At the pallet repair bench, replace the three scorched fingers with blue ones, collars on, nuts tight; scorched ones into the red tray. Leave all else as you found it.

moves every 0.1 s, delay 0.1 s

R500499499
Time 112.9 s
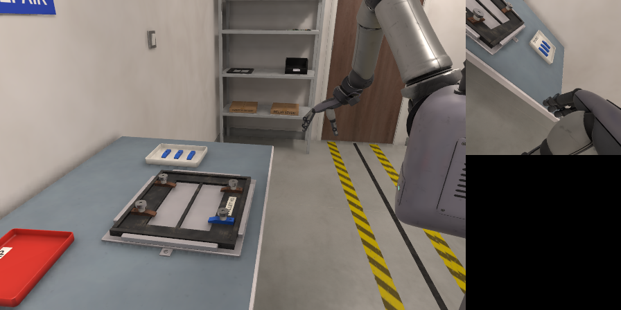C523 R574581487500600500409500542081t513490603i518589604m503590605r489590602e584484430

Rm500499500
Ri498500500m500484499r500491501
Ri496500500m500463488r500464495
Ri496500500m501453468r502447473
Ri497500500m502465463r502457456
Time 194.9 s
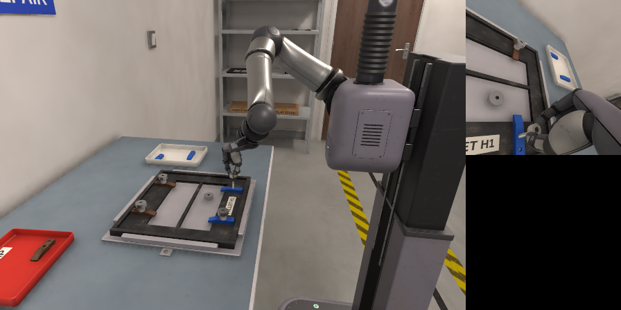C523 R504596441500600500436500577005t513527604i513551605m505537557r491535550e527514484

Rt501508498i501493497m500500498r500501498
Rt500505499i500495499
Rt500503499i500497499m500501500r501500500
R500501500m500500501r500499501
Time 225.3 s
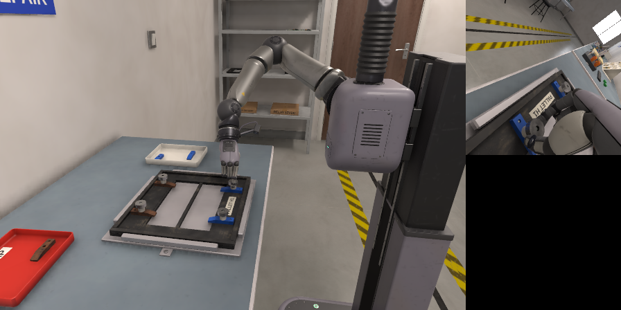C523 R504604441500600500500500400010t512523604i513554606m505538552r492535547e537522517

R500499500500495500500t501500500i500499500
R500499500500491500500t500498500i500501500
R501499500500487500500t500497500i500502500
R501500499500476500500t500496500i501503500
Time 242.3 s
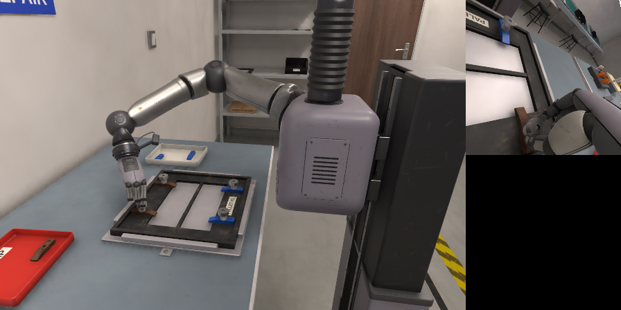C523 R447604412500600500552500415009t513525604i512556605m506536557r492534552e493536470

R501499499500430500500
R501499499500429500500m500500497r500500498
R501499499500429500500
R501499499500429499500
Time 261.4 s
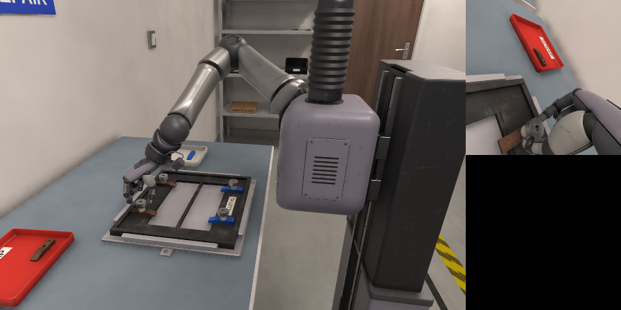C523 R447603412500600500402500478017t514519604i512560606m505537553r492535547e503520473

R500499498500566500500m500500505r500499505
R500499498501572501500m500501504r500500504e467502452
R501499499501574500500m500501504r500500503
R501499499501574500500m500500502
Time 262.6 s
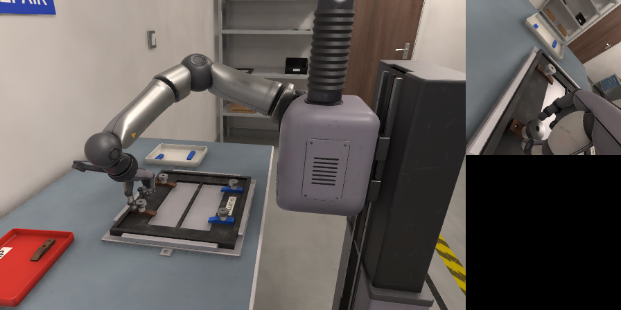C523 R447603412500600500549500587019t513517604i512562606m505536562r492534555e482530441

R501499499500574500500
R501499500500574500500
R501499500500574499500
R500499500500574499500e512506541
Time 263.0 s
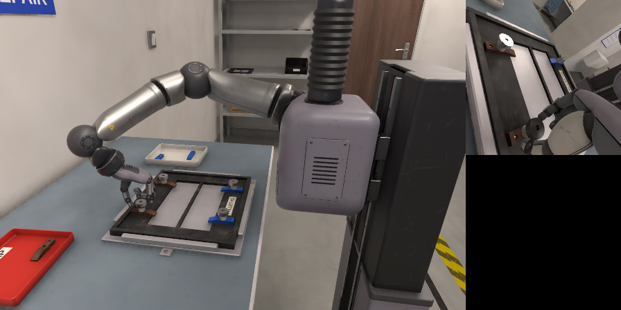C523 R447603412499600500597501525019t513517604i512562606m505536562r492534555e481535444

R500499500500574499500e518509551
R501499499500574500500e524508557
R501499499500574500500e531506559
R501498499500575500500
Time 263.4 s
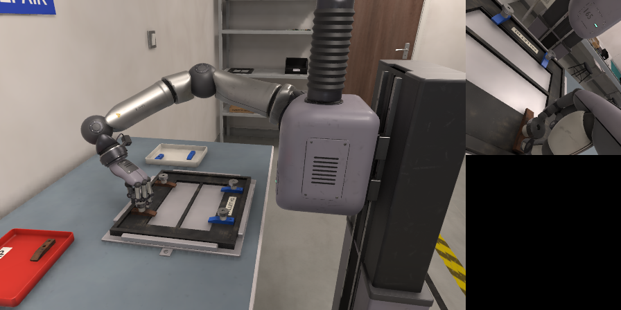C523 R447604412499600500585501447019t513517604i512562606m505536562r492534555e486537458

R501498499499575500500
R501498499499575500500
R501498498498565500500
R501497498498549500500
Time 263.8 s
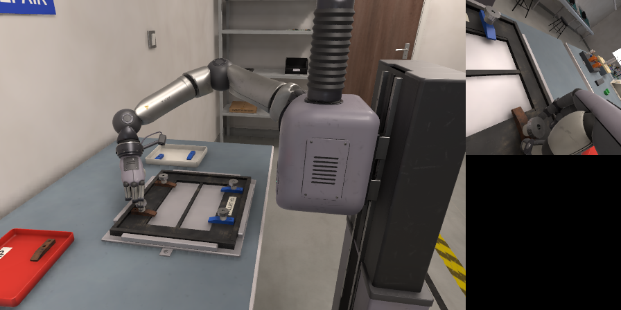C523 R447604413499600502519502402019t513517604i512562606m505536562r492534555e497534474

R500498498498531500500
hold
hold
hold
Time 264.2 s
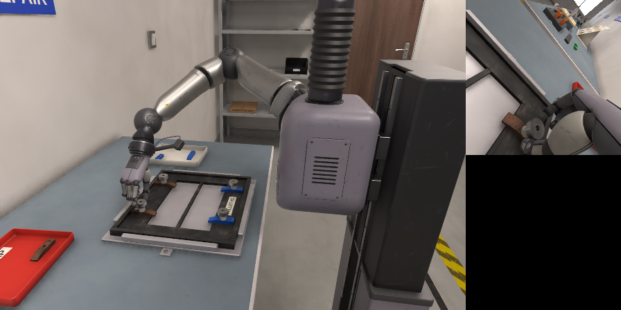C523 R448603412500600500475500403019t513517604i512562606m505536562r492534555e503528477

hold
hold
R501499499500498500500t499505500i500493500
R501499499500497500500
R501499499500496500500t500505500i501493500
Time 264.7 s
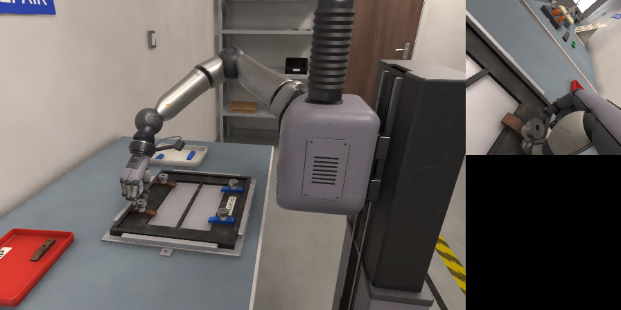C523 R447603412500600500474500404018t513518604i512561606m505536562r492534555e503528478

R500500499500495500500t500504500
R500500499500493500500t500504500i500498499
R501500499500489500500t500503499i500493498
R501499499501480500500t501509497i502487496m500500498r500500499
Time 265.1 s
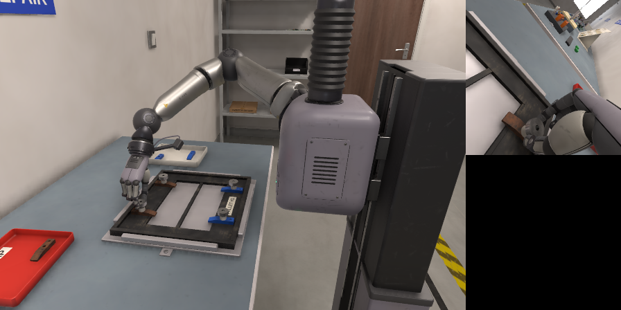C523 R447603412500600500480500402011t513523605i513556606m505536563r492534555e502529478

R500499499501469500500t501515495i503481494m500500497r500500497
R500499499501455500500t501516495i503480493
R501499499500444500500m500500497
R501499499499437500500r500500498
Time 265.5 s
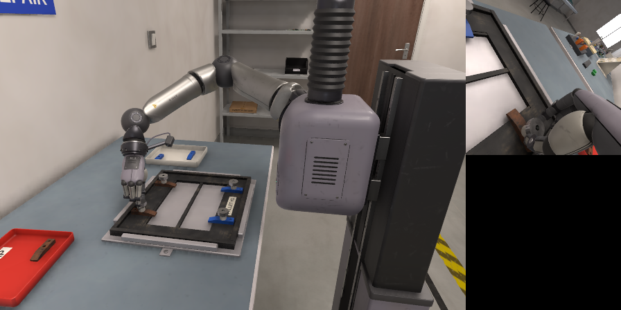C523 R447603412500600501515501401009t513524604i512555605m505536560r492534552e499534476

R501499499499433500500i503481494m500500497r500500498
R501499499500432500500r500500498
R501499500500432500500
R501499500500432499500m500500497r500500498
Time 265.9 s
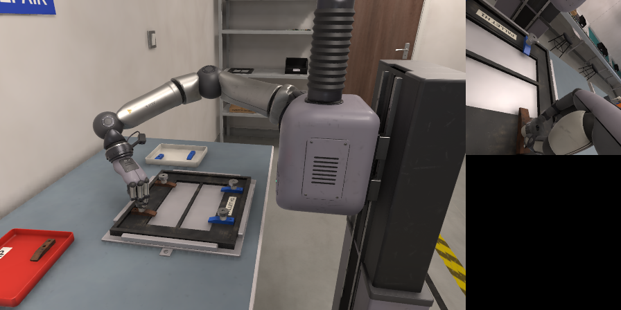C523 R447603412499600500577501436009t513524604i512555606m506537557r492534550e488539465

R500499500500432499500
R500499499501432500500
R500499499501432500500m500501498r500501499e491490465
R500499499501432500500e495478466
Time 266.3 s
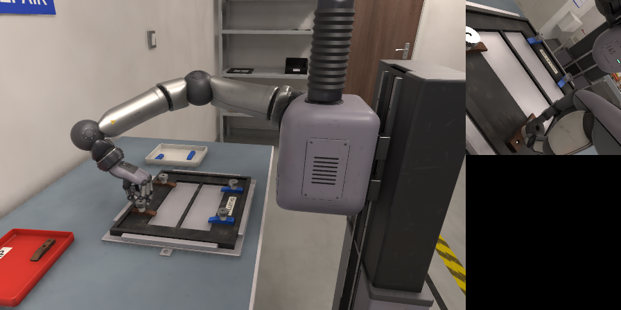C523 R448603412499600500600501505009t513524604i512555606m506537554r492534549e482540451

R500499499500432500500e499472472
R500499500500432500500r500501499
R500499500500432500500
R500499500500431500500
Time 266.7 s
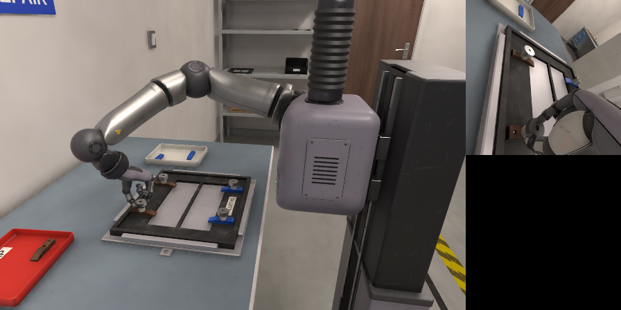C523 R448603412500600499570501571010t513524604i512555606m506538553r492535548e481533442

R500499499501431500500
R500499499500432500500
R500499499500432500500
R500499499500432500500
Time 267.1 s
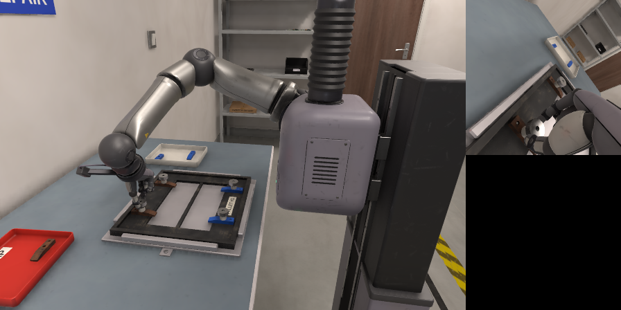C523 R447603412500600500502500600010t512523604i512555606m506538553r492536547e484526443

R500499499501432500500
R500499499501432500500
R501499499500434500500
R501499499500447500500
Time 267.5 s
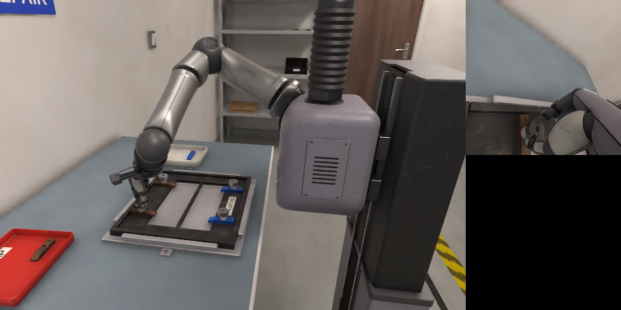C523 R447603412500600500434500575010t512523604i513554606m506538553r492536547e489520452

R502499499500462500500
R501498499500479500500
hold
R501497499
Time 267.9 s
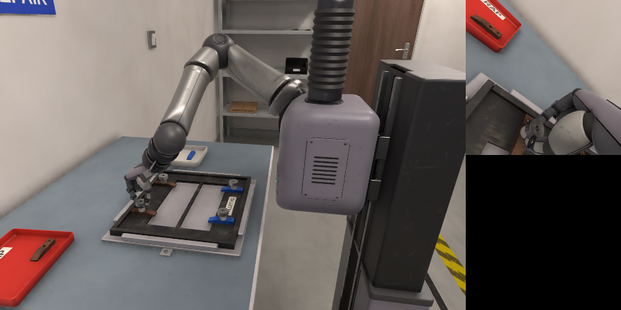C523 R447603412500600500409500542010t512523604i513554606m506538553r492536547e495518461

hold
hold
hold
hold
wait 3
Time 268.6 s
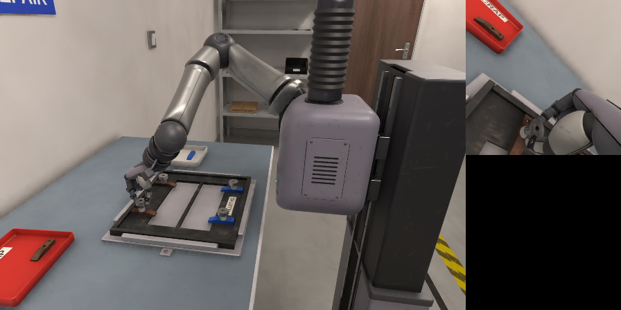C523 R448602412500600500409500541010t512523604i513554606m506538553r492536547e495518462

R501499499
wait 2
R501497499
R501495499
R501490499
R504488501500502500500
